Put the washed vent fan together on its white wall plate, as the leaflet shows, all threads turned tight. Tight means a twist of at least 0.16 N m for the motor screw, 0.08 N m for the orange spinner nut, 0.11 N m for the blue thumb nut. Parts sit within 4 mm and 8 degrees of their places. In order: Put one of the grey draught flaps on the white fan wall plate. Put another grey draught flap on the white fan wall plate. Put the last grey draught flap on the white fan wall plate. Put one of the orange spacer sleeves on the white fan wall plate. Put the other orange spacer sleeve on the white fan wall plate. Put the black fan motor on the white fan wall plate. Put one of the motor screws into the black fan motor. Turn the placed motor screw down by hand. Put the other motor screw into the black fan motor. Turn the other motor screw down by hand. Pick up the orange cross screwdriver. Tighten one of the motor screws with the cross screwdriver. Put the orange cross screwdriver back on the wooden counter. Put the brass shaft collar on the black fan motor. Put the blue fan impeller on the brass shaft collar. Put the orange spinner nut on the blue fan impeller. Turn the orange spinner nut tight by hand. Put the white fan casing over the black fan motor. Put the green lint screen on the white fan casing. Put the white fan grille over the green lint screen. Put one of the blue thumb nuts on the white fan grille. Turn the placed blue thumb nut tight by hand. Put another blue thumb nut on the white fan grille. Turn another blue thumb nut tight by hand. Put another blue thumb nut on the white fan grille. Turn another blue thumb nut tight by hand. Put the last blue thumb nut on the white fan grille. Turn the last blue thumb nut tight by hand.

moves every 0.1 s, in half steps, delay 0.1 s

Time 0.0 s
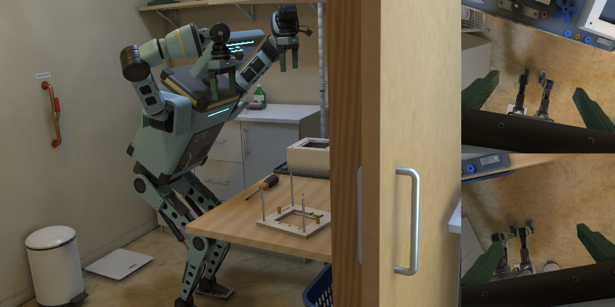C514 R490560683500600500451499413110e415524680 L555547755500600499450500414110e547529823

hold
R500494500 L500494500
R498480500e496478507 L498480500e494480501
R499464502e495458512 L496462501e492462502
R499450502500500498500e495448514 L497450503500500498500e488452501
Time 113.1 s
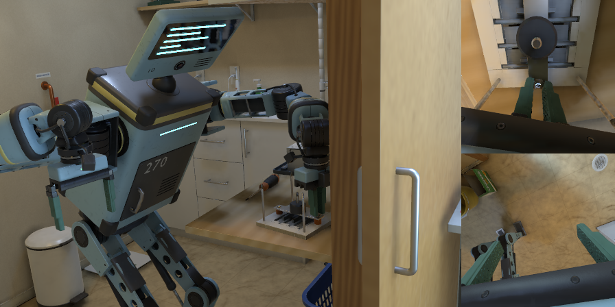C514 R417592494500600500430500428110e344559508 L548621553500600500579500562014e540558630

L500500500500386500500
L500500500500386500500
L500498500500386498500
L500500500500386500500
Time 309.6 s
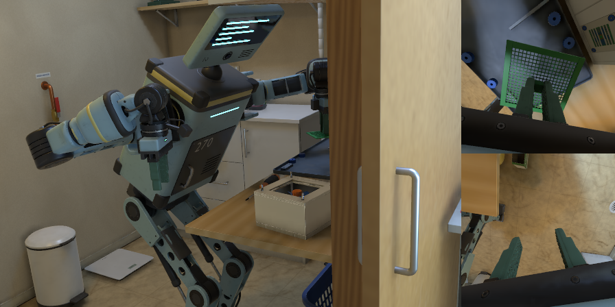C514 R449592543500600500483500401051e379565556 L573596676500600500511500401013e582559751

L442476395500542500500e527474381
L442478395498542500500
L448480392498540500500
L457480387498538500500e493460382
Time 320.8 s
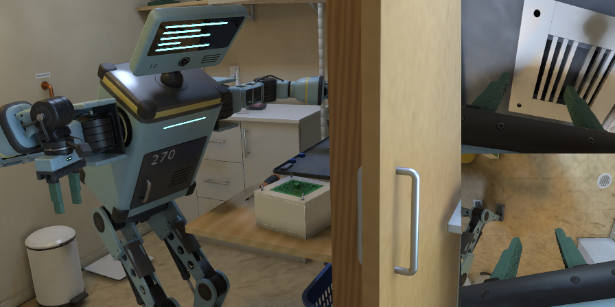C514 R400592514500600500466500406051e333564539 L606626742500600500584500445080e529565754

L500500500
L500498500500500500460
L500500500500500500460
L500500500500500500460
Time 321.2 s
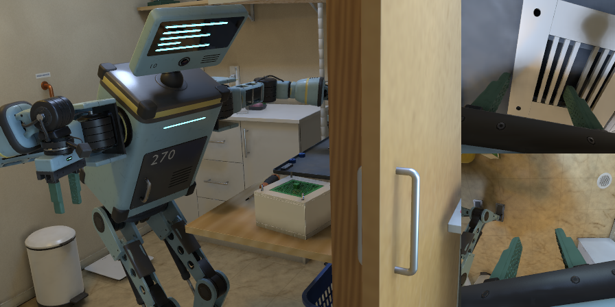C514 R400592514500600500466500406051e333564539 L606627742500600500584500445073e529565754

L500500500500500500490
L500500500500500500490
L500500500500500500490
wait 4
L500486500
L497470497e497504503
L486448477e487506507
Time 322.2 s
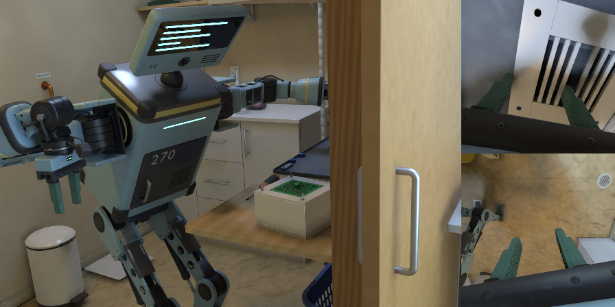C514 R400592514500600500466500406051e333564539 L606626742500600500584500445072e529565754

L470432454
L453436429
L440448410
L433462401e485500508
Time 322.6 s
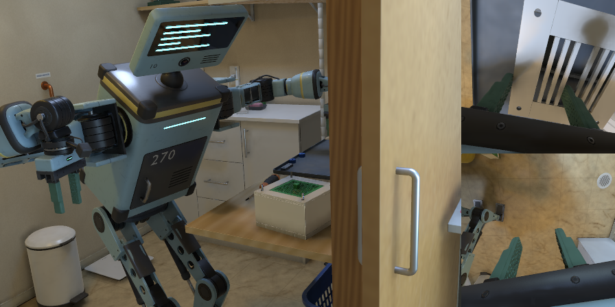C514 R400592514500600500466500406051e333564539 L600613733501600501584500445072e526565756

L431470398e493504504
L430476396e500504500
L427478393498502500500e507498496
L427482393499504502500e518500491
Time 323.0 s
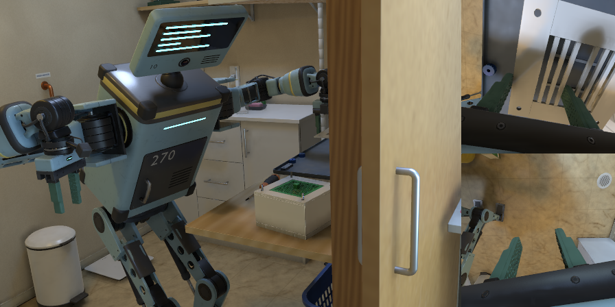C514 R400592514500600500466500406051e333564539 L585606712501600501584500445072e524565757

L428484395499504502500e530498482
L429488392e541496475
L428490395499502502500e551498466
L427486393498504500500
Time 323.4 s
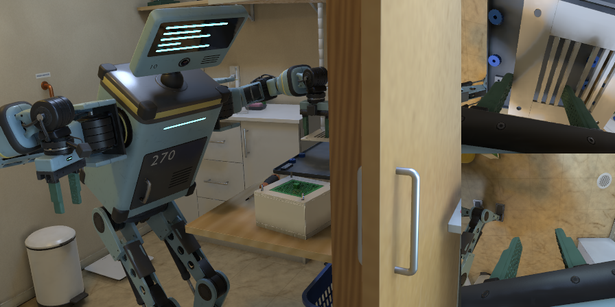C514 R400592514500600500466500406051e333564539 L570603690500600501583500444072e529565754

L427486393
L428488395499504502500
L430488394499504502500
L430488394500504500500
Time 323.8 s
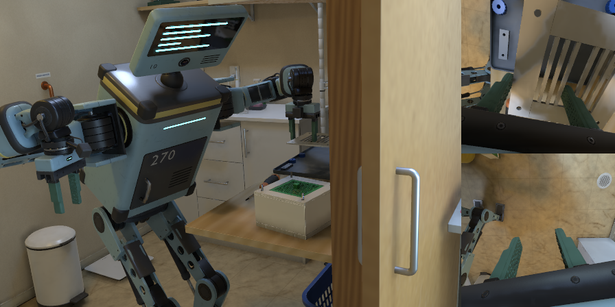C514 R400592514500600500466500406051e333564539 L553600665500600500581500441072e548562737

Re500500502 L427488393500504500500e577480383
L427488393499504502500
L430488394498504500500
L428488395498504500500
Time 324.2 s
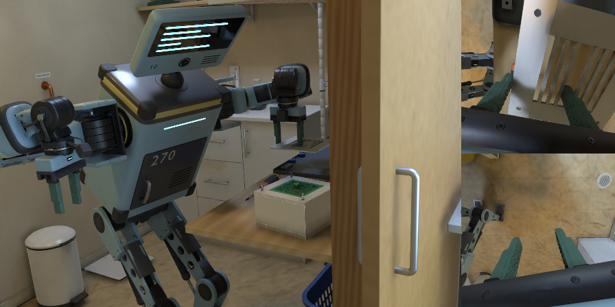C514 R400592514500600500466500406051e333564539 L539597645501600500580500440072e560559718

L428488395500504500500e530472352
L428488395500504500500e513468350
L430486394498504500500e497474352
L430488396498504500500e485478361
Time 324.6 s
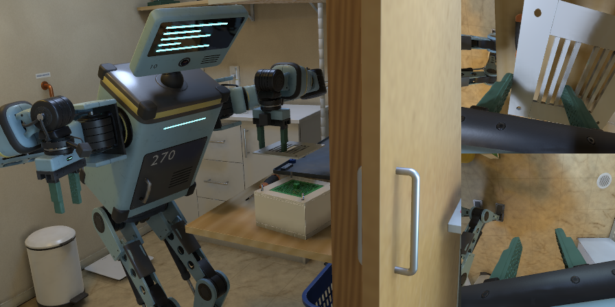C514 R400592514500600500466500406051e333564539 L522595620500600501578500437072e567552677

L430488396498504500500e472476367
L432488394500504500500e461478372
L439488390498504500500e450482379
L454494386498504500500e448488396
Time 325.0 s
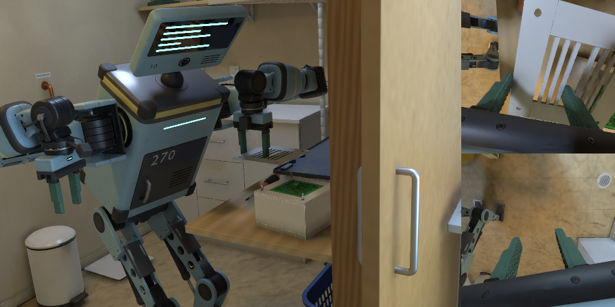C514 R400592514500600500466500406051e333564539 L507592598500600501576501435072e559548649

L476498380498504500500
L511506382
L543512386498502499500
L574518401498504499500
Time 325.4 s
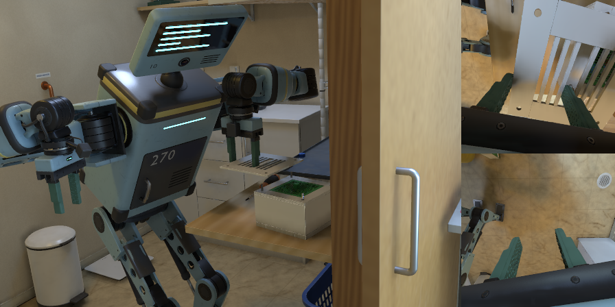C514 R400592514500600500466500406051e333564539 L504592573499600501574501433072e549549633

L590522417
L591522435
L584518448
L567514462500502498500
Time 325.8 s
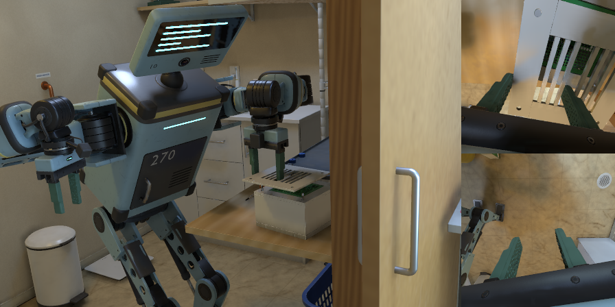C514 R400592514500600500466500406051e333564539 L520596556499600500573501432072e545552628

L547510475
L528506489
hold
hold
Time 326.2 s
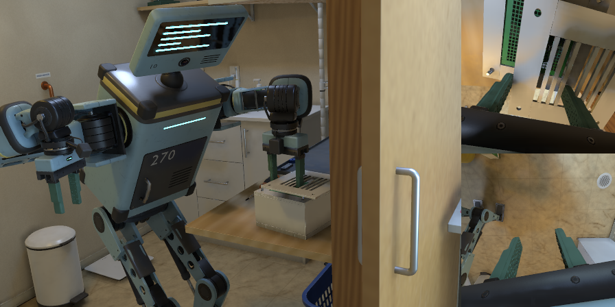C514 R400592514500600500466500406051e333564539 L528598551500600500573500431072e544553626

hold
L494500524
L486500549
L483502564
